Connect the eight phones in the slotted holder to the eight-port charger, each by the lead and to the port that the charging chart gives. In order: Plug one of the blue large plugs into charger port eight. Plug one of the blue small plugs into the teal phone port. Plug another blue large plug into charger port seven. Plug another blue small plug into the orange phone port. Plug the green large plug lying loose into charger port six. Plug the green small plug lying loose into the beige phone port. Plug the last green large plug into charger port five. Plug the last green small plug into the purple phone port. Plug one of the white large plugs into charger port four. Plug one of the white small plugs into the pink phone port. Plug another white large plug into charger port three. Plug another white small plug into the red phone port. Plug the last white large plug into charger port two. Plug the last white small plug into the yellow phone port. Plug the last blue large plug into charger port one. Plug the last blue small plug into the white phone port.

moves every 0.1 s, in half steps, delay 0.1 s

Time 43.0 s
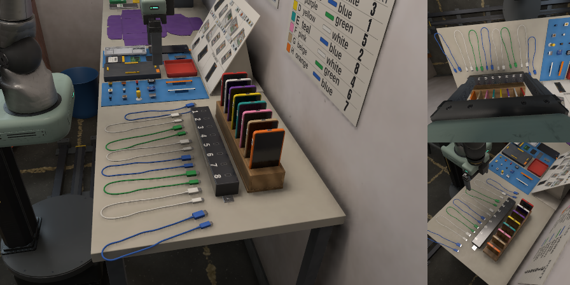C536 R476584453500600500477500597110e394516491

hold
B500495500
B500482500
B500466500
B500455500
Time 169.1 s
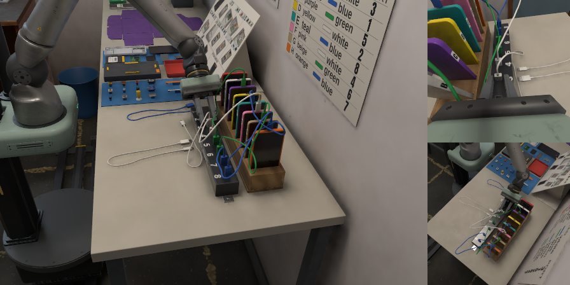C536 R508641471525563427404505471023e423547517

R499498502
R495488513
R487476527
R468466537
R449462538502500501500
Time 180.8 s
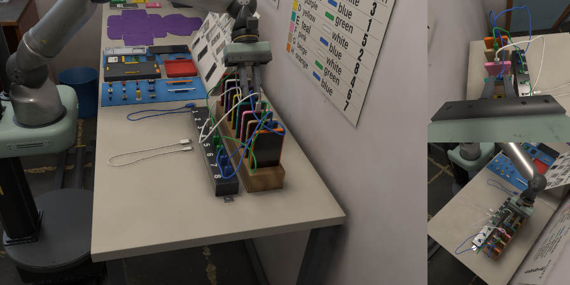C536 R534611455514577438403500477019e436558500

R500500500500500500481
hold
hold
hold
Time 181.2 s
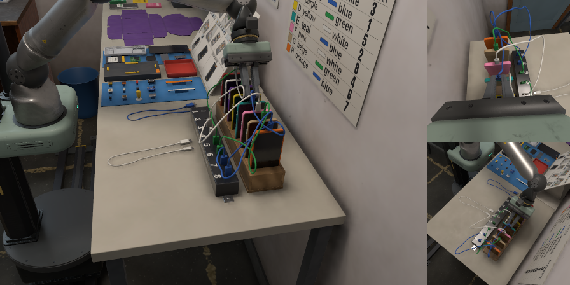C536 R534611455514577438403500477011e436558500

hold
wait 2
R499504502
R501508503
R501512503
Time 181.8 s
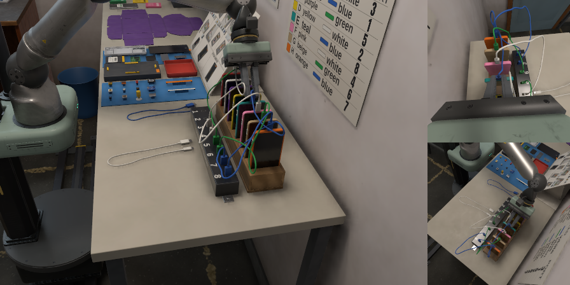C536 R534611455515577437403500477011e436558500

R500516500
hold
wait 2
R500508500
R500502500502500501515
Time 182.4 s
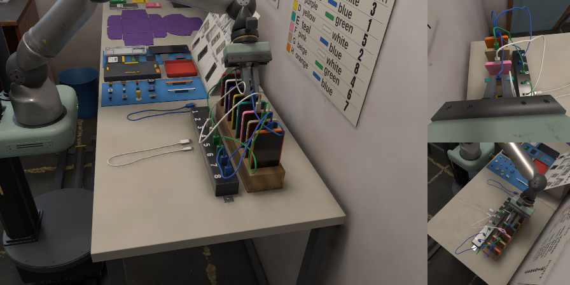C536 R534612455515576437403500477011e436558501

R500502500502500501508
hold
hold
R499496502
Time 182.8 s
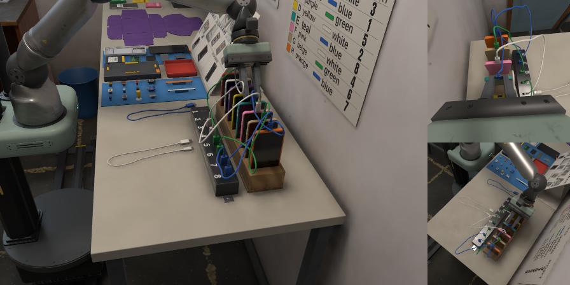C536 R534612455515576437403500477019e436558500

R496484511
R493468523
R489442528
R480420524503502499500
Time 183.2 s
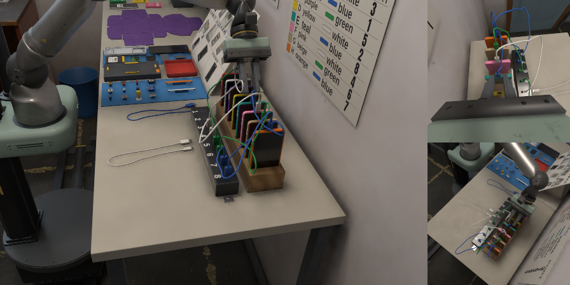C536 R533608458515577437403500477019e435557501

R455414517508510497500
R429426504516518493503
R403460494525526491500
R385490487533534487500
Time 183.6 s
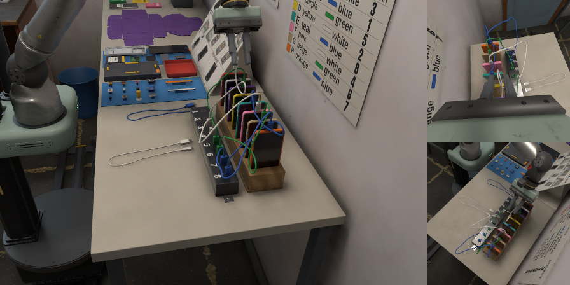C536 R524591461513580441401504484022e426550503

R380504483536538486500
R380508483536540484503
R389514486538540485500
R403520490538540485500
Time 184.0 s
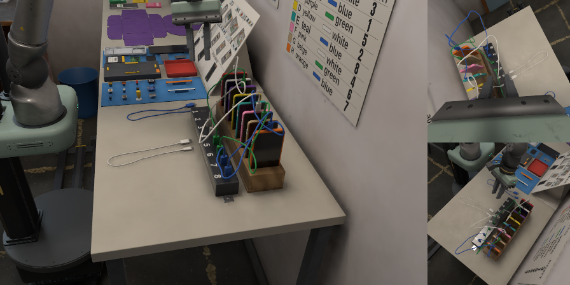C536 R495591458509593463403517519025e399536501

R425534494537540482500
R447544498536538480500
R471556503537536478500
R485562505536536475500
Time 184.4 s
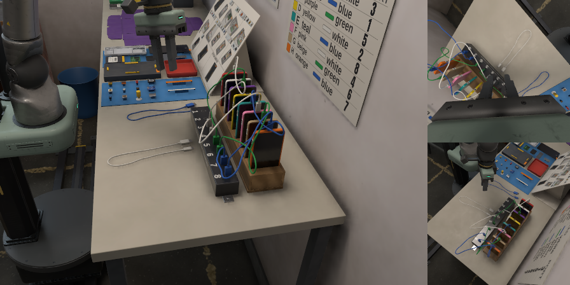C536 R481597457515598484414521547025e389533503

R495568507536536475500
R502572507536534475500
R508574507534534475500
R509576510534536475500
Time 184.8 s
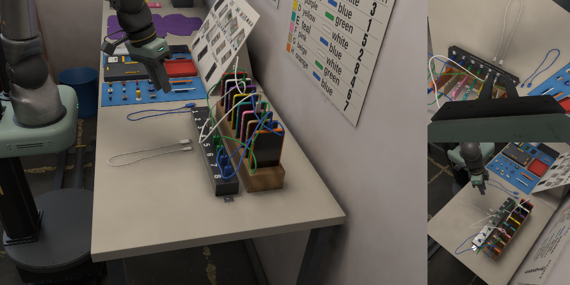C536 R479612458532595504435518574025e386533502

R512584509536534473500
R517588507534532473500
R526586506528528477500
R534580507522520483500
